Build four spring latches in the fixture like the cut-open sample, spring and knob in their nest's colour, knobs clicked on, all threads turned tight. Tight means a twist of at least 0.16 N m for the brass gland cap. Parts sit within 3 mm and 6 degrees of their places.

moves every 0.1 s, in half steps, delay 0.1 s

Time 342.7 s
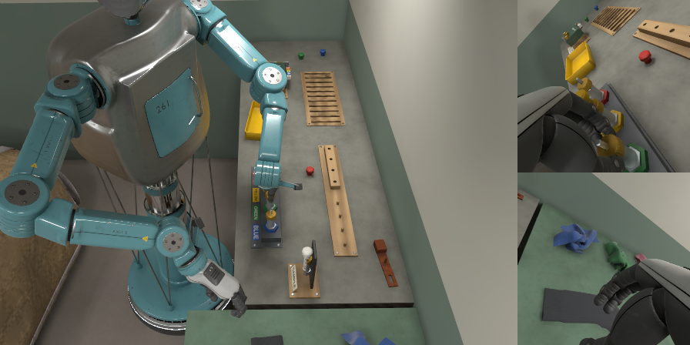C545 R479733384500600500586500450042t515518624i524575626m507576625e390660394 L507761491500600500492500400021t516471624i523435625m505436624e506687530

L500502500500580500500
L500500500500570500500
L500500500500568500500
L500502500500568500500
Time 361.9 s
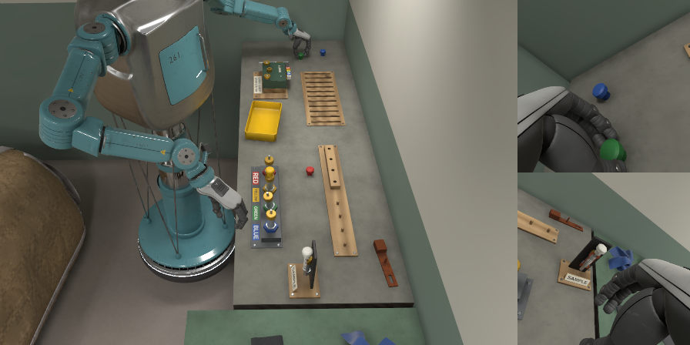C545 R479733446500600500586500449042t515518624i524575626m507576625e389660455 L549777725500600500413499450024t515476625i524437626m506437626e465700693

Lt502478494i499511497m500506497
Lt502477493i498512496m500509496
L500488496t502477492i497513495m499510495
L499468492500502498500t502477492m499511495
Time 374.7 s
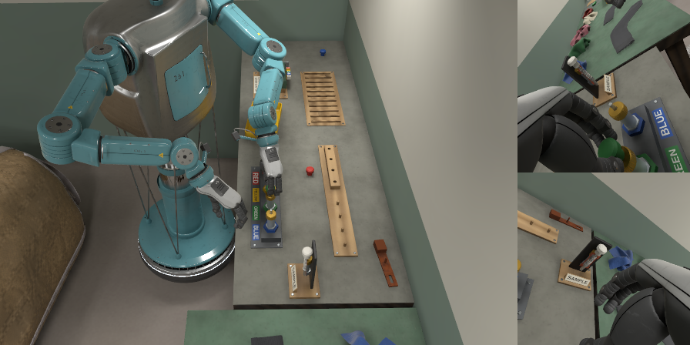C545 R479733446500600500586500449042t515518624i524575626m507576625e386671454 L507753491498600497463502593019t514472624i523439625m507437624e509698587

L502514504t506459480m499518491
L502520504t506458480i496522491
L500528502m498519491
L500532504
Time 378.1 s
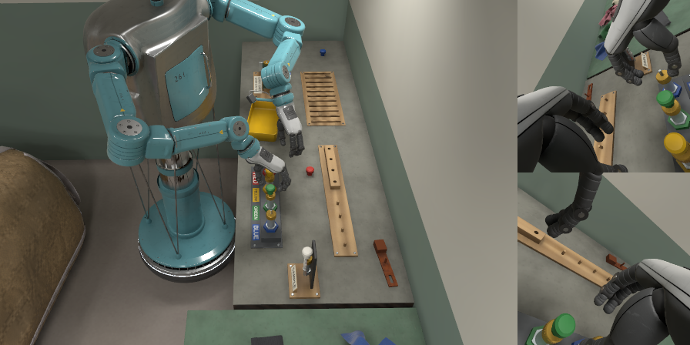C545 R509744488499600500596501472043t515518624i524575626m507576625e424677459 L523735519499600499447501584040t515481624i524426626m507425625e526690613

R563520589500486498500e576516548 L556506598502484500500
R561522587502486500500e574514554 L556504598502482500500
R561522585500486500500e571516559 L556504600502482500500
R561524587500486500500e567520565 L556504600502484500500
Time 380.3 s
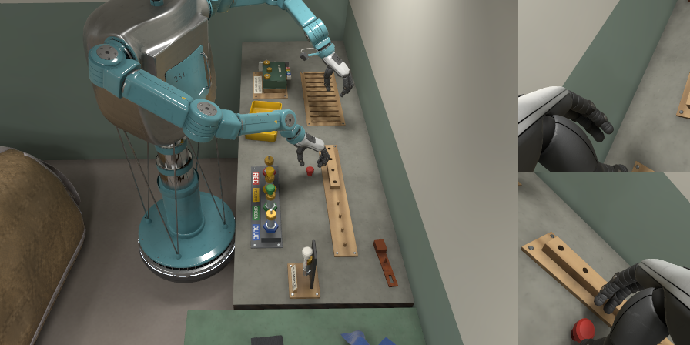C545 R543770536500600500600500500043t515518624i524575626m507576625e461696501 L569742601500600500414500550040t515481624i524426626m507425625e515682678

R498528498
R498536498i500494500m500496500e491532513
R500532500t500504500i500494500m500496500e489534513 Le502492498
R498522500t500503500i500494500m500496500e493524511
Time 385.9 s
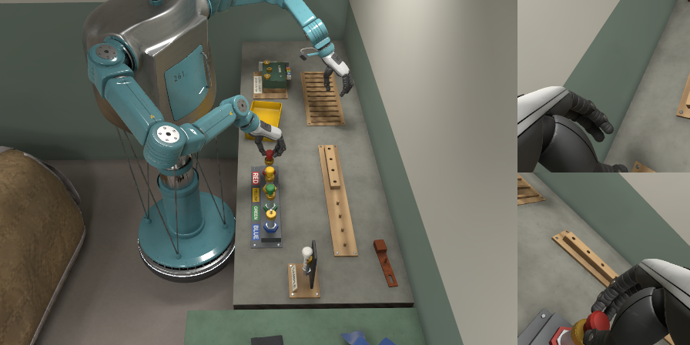C545 R508753531502600502600498500019t515528624i522561625m505562624e439693472 L569742601500600500414500550040t515481624i524426626m507425625e516681678

R498534498
R498534498
hold
hold
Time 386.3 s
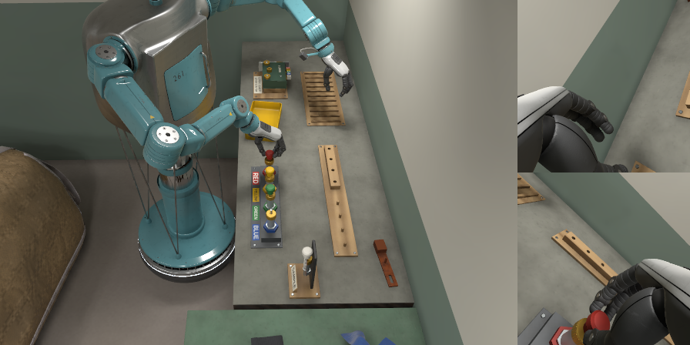C545 R508754531502600502600498500018t515528623i525560624m505562624e439693472 L569742601500600500414500550040t515481624i524426626m507425625e516681678

R498522498e502502500
R498512498
R498502498
R498494498
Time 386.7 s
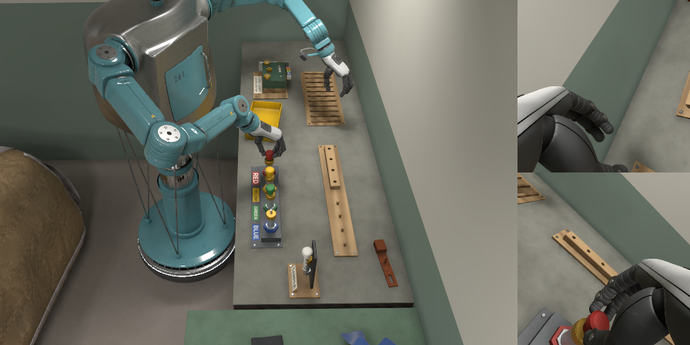C545 R508753531501600501600499499018t515528623i525560624m505562624e440692472 L569742601500600500414500550040t515481624i524426626m507425625e516681678

R500490500
R502490500
hold
R500496500 L500500500
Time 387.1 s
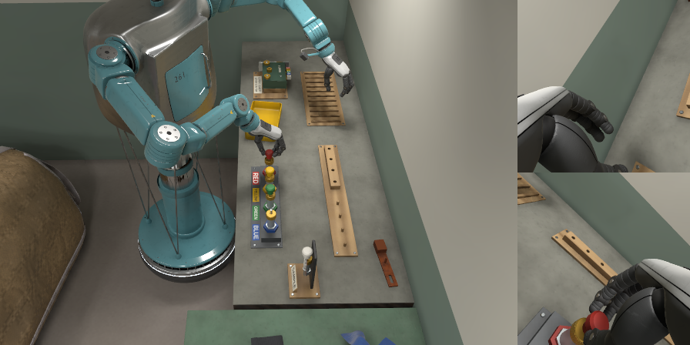C545 R508752531500600501600500500018t514528624i525560624m506562624e440691472 L570742601500600500414500550040t515481624i524426626m507425625e516681678

hold
hold
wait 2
Le496522498
Le492532501
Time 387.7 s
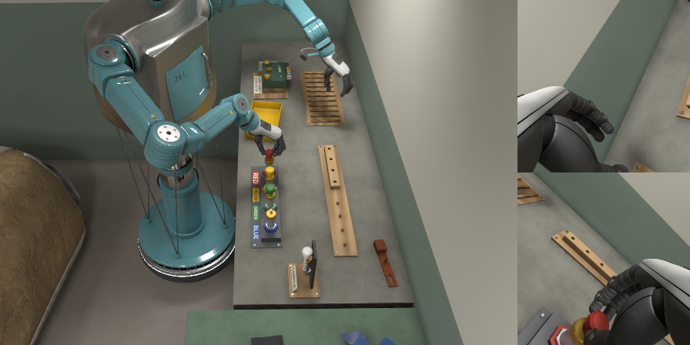C545 R508752531501600501600499500018t514528624i525560624m506562624e440691471 L570742601500600500414500550040t515481624i524426626m507425625e516681678

Le492536499
Le492534497
Le490538497
Le490540495
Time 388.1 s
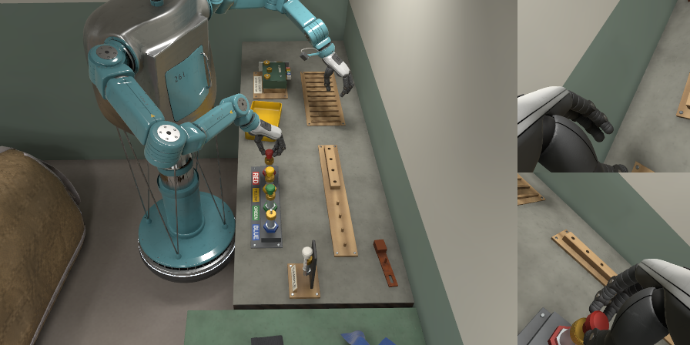C545 R508752531501600502600499500018t514528624i525560624m506562624e440691472 L570742601500600500414500550040t515481624i524426626m507425625e513690678

Le489544493
Le487546489
Rt507540481i495481492m500480490 Le485550485
Le484552481
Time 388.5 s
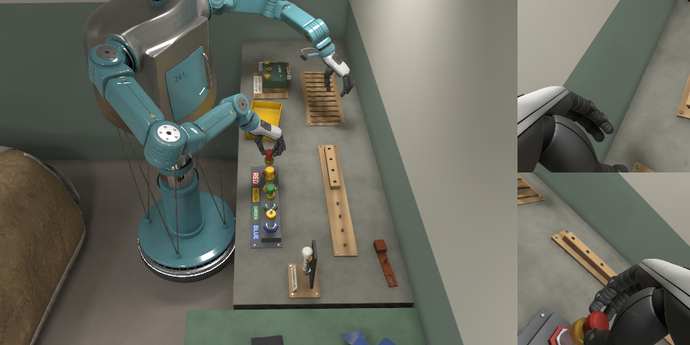C545 R508752531501600502600499500018t514528624i525560624m506562624e440691471 L570742601500600500414500550040t515481624i524426626m507425625e511697677

Le484556477
Le482560471
Le482556469
hold
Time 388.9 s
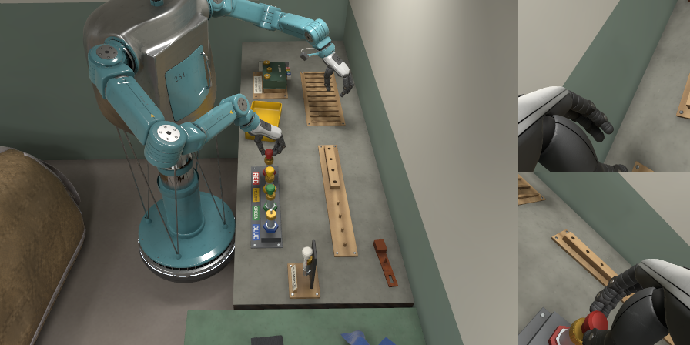C545 R508752531501600501600499500019t515527624i524560625m511562624e440691472 L570742601500600500414500550040t515481624i524426626m507425625e508708672

hold
Rt507541480m494479489
hold
hold
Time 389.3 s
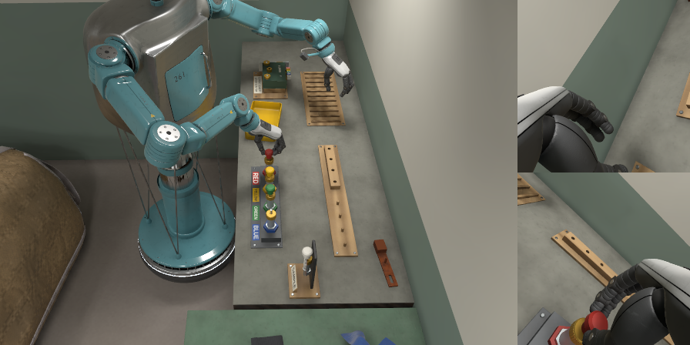C545 R508752531501600501600499500019t515527624i524560625m510563624e440691471 L570742601500600500414500550040t515481624i524426626m507425625e506712670

hold
Rm499481490
hold
R500500500t503526491i498488496m499488495 L501502508500498500500t500502500i500499500m500499500
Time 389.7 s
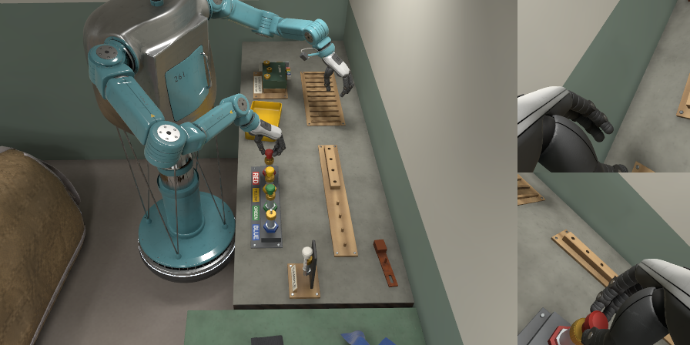C545 R508752531501600502600499500019t517528624i523561625m507562624e440691471 L570742601500600500414500550040t515481624i524426626m507425625e506712670

R500504500500502500500t500505499i500498499m498497499 L500506528500492500500
R500506500500504500500t499500500i500501500m498500500 L502510552500486500500
Rt499499500i500501500m499501500 L502514578500480500500
Rt499499500i499502500m499502500 L504516596500476500500
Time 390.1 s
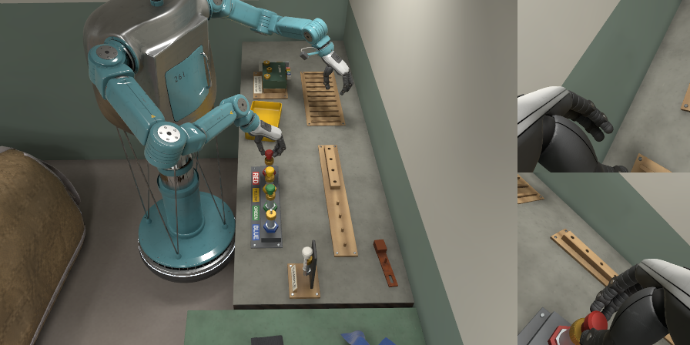C545 R508753531501600502600499498022t517525624i524562625m507563625e440692472 L570743606500600500411500546043t515482624i524425626m507425625e504711674

Rt500499500i499502500m499502500 L502520606500474500500e455478560
R500492500t499495500i500509500m500508500 L505520610500472500500
R500474500t499493500i500511500m500511500 L505520610502470500500
R497452492t499495500m500508500 L505520610502472500500
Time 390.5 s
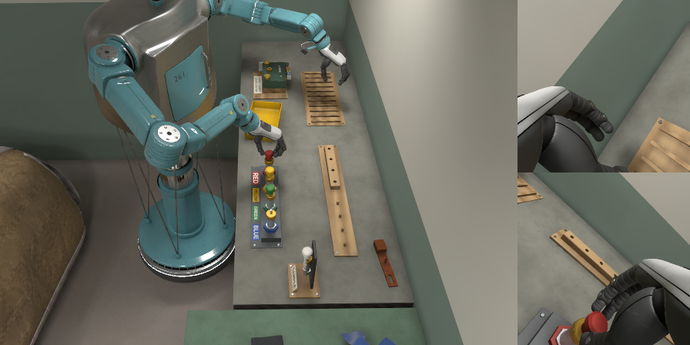C545 R508752531501600502600499498028t517523624i523566625m506566625e440692472 L571747628500600499404500529043t515482624i524425626m507424625e495706686

R490434473500504502500t499498500i500504500 L503520610502472500500
R482432447500510502500e469452464 L503520610502472500500
R474448422500514500500e449458458 L502520608502472500500
R468466404500516500500e430470455 L502520608500472500500
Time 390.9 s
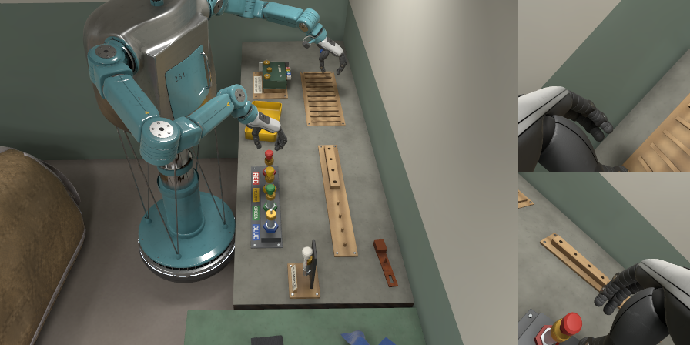C545 R506740525500600502600500495041t516519624i523574625m506574625e437685467 L571751650500600500400500509043t515482624i524425626m507424625e486704693

R466482396500518502500t500501500e420480456 L502520608500472500500
R463496393498518502500e419484462 L503520610502472500500
R465502392498518500500e419486470 L505520610502472500500
R465504392498518500500 L504520608502470500500
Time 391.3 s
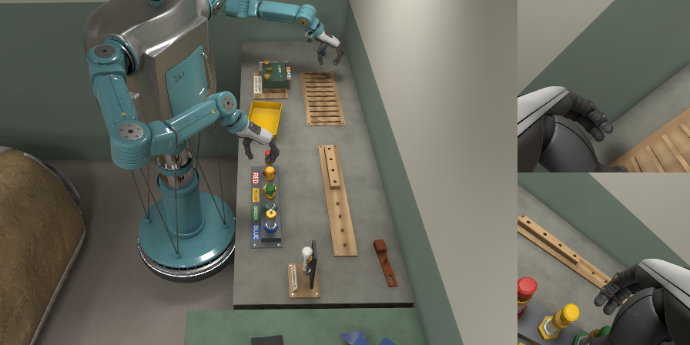C545 R498736502500600501598500481040t515519624i524574625m506574625e416679457 L572755676500600500401500486043t515482624i524425626m507424625e478706695

R464504395500518500500 L504520608502470500500
R464506395500518502500 L502520608500472500500
R465506392500518502500 L504520608500472500500
R465506392498518500500 L504522608502472500500
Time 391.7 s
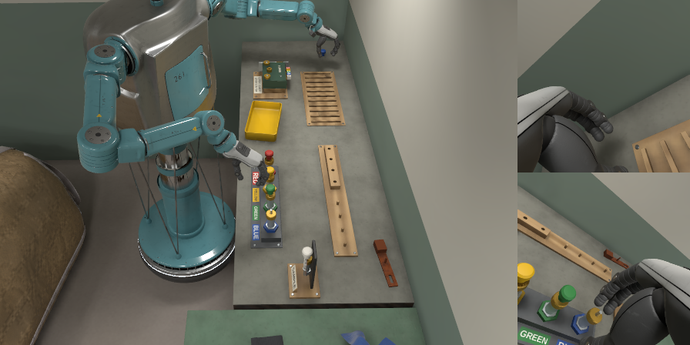C545 R491737482500600501595500470040t516519624i524574625m506574625e404678454 L573759696500600500405500469043t515482624i524425626m507424625e477707695

R466506394498518500500 L504522608502472500500
R466508396498518500500 L504522606502472500500
R466512400500518500500e460488501 L506524602502474500500
R469516410500516500500 L505528588502478500500
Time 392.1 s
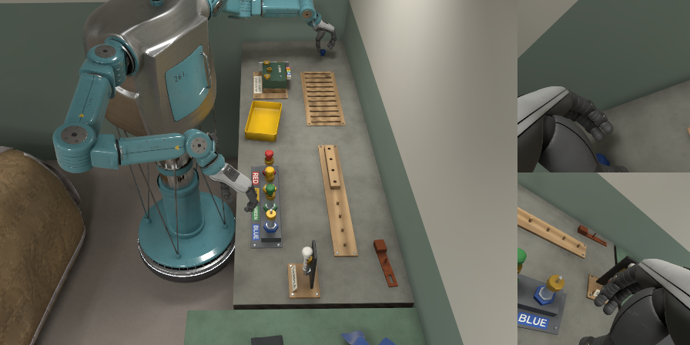C545 R484738460500600501591500458040t515519624i524574625m506574625e392677454 L574764718500600499413499450043t515482624i524425626m507424625e482706694

R479518433498512500500 L503526564502484498500
R487518461 L501522538502490498500
R495510482500502500500 L501512518
R498504496500502500500
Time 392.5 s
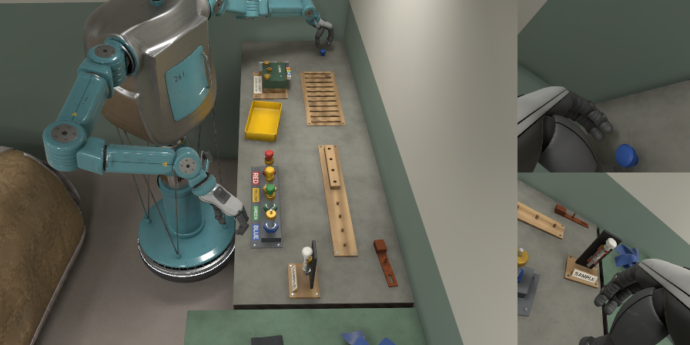C545 R479742446500600500587500450040t515519624i524574625m506574625e387676454 L574769732500600500420500440043t515482624i524425626m507424625e489705691

R500500500 L502500500
hold
hold
hold
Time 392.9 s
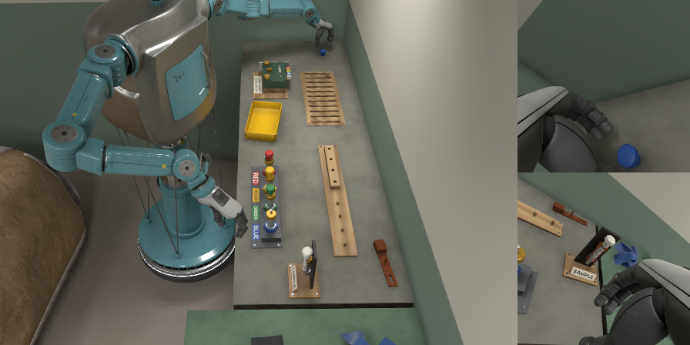C545 R479742445500600500586500450040t515519624i524574625m506574625e387676454 L575770733501600500420501439043t515482624i524425626m507424625e490705691

L502516496t500496500i500505500m500505500
L502532494t500495500i500506500
L502538494i500506500m500505500
L502534498500500502500t500496500i500506500m500505500
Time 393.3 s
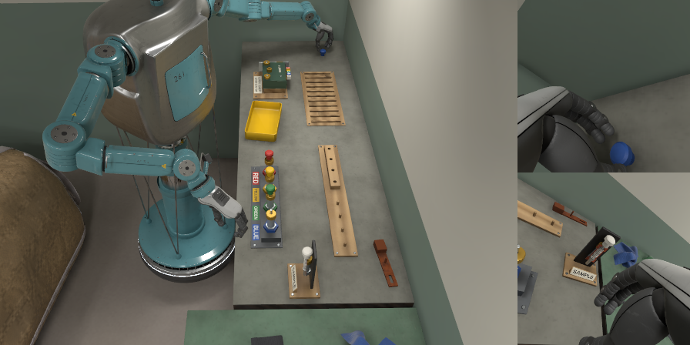C545 R479742445500600500586500450040t515519624i524574625m506574625e387676454 L575774732501600500420501440035t515479624i524429626m507429625e491706689

L500522500t500497500i500506500m500505500
Lt500497500i500506500m500505500
Lt500497500i500506500m500505500
Lt500496500i500506500m500505500
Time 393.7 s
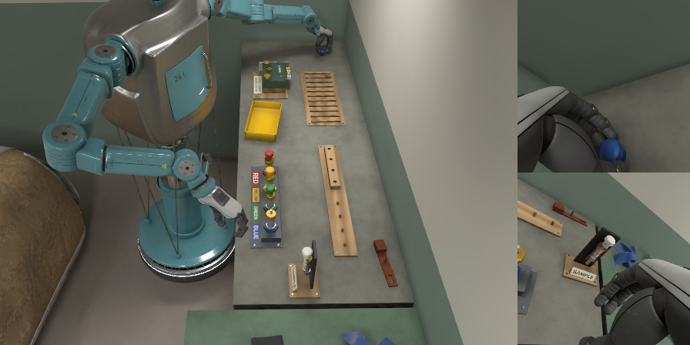C545 R479742445500600500586500450040t515519624i524574625m506574625e387676454 L575777732500600500420500440025t515475624i524437626m507435625e494707686

Lt500501500i500501499m500505500
Lt500495499i500504499m500502499
Lt502482496i499509497m499507497
Lt503470490i498514495m499511494
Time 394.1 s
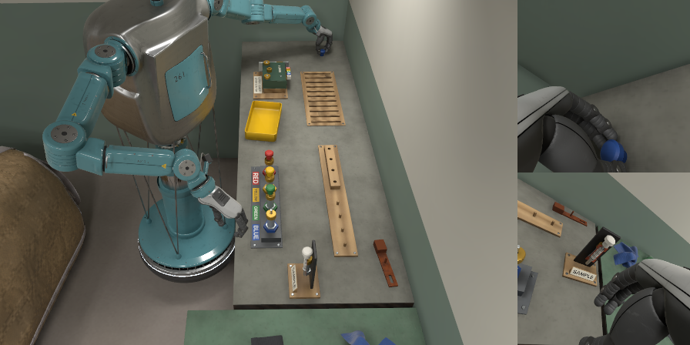C545 R479742445500600500586500450040t515519624i524574625m506574625e387676454 L575777732500600500420500440023t515476624i524439626m507437625e494707686

Lt502477493i498512496m499510496
L500488498t502477492i497513495m500511495
L500470494t503477493
L496454472500508500500
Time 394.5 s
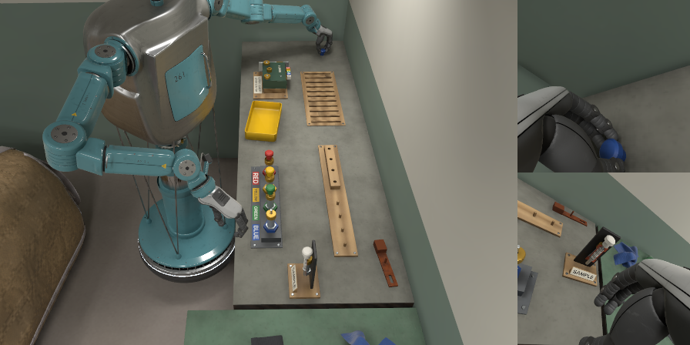C545 R479742445500600500586500450040t515519624i524574625m506574625e387676454 L575776732500600500420500439020t515473624i524440625m506438625e493707687

L487450439500518500500
L479454411498524500500t503475492i497514495m499512495
L476464398498528500500t503472490i497515495m499513494
L475474392498530500500t504469488i497517494m499515493
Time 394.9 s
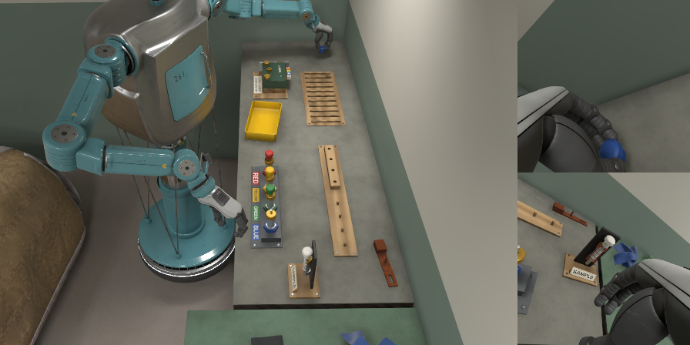C545 R479742445500600500586500450040t515519624i524574625m506574625e387676454 L572766718500600500413500450020t515473624i524440625m506438625e481706694

L475482390500530500500t504468488e455504512
L475484390498530500500
L475486388498530500500
L475486388498530500500
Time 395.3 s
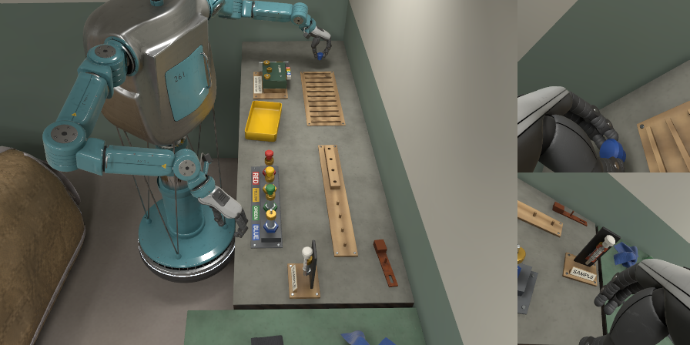C545 R479742445500600500586500450040t515519624i524574625m506574625e387676454 L567762696500600500405500470019t514473624i525440626m507438625e472707697

L475486388498532500500
L475484390498532502500
L475484390500530502500e504496502
L475484390500530500500e512494501
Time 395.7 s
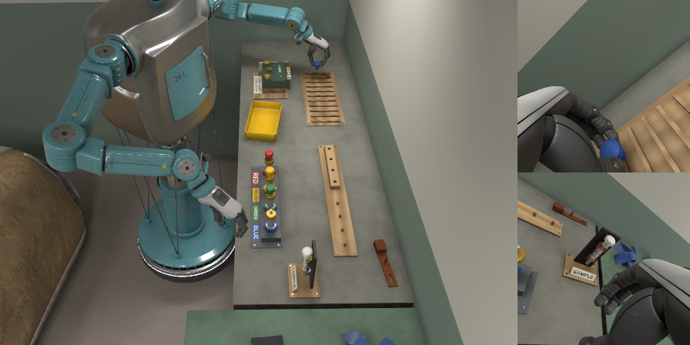C545 R479742445500600500586500450040t515519624i524574625m506574625e387676454 L561759673500600500400500491019t514473624i525440626m507438625e468708697

L475484390498530500500e518492501
L477484389498530500500
L477484389498530500500
L475486390498530500500
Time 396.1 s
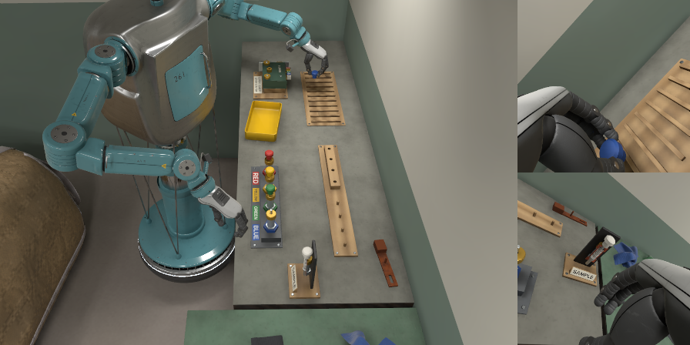C545 R479742445500600500586500450040t515519624i524574625m506574625e387676454 L556756650500600501401500513019t514473624i525440626m507438625e472707697

L475484390498532500500
L475484390500532500500
L475484392500530502500t506468487i496517493
L475484392498530502500
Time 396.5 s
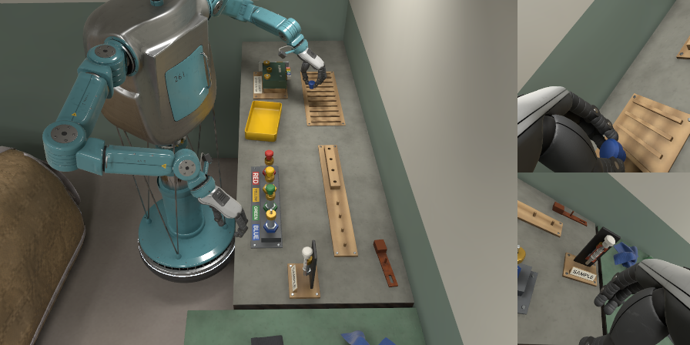C545 R479742446500600500586500450040t515519624i524574625m506574625e387676454 L551752627501600501406500534019t514473624i525440626m507438625e481707694

L475484390498530500500
L475484390498530500500
L475484390498530500500
L475484390498530500500
